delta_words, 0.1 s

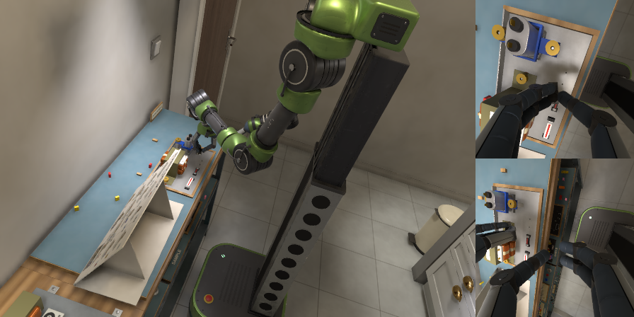R 193 839 1124, -33 94 8, 94 33 2, 14, tips 0 -16 146, 12 15 147, -12 15 147. L 36 906 1151, -13 99 8, 99 13 -6, 4, tips 0 12 145, 12 -8 146, -12 -11 147. Base. Camera 1021, 13 62 77, 98 -21 0

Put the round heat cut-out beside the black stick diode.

R right 0 tipaway 0 open 1t500499500i500500500m500500500 L right 14 down 47 away 9 tipnear 5 cw 10 tipright 2 close 4t500492497i500503499m500511496 B500500500
